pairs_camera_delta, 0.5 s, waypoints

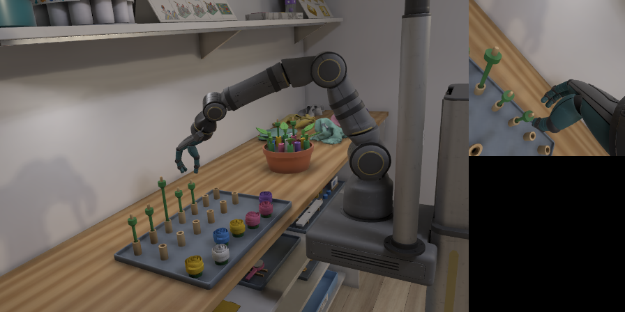R -134 39 1156, 10 95 30, -86 -7 50, 32, tips 13 17 105, 20 62 106, 6 62 105. Base. Camera 524, -8 -95 -30

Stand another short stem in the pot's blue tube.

position x=+3 y=+39 z=+12 rotation rx=-0.2 ry=-0.3 rz=+0.9 grip=+1 thumb thumb_x=+0 thumb_y=+0 thumb_z=+0 index index_x=+0 index_y=-1 index_z=+0 middle middle_x=+0 middle_y=+0 middle_z=+0 | base forward=+0 left=+0 turn_left=+0.0
